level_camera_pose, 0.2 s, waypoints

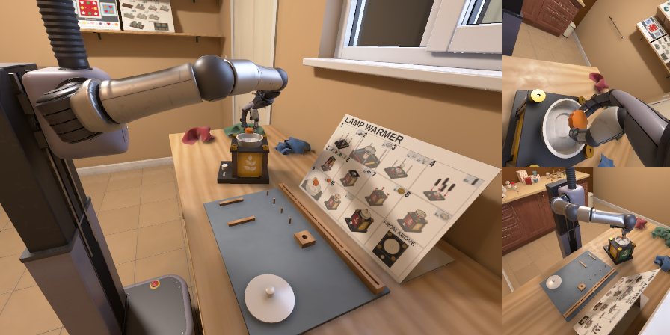R 1 263 809, 0 100 0, -72 0 69, 30, tips 13 17 104, 20 60 106, 5 59 106, -8 36 47. Base. Camera 458, 1 47 88, 100 -2 0
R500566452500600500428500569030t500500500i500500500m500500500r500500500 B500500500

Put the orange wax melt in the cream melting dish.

R500567453500600500428500569015t501511498i499494499m500494498
